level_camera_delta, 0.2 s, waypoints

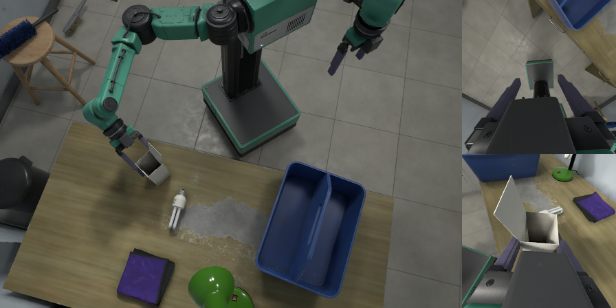R -263 1012 272, 57 62 -55, -70 0 -72, 61. L 297 737 473, 0 100 0, -86 0 -52, 80. Camera 1130, 0 96 29, 100 0 0

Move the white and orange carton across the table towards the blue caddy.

R501487500500500500498 L500500500500500500500
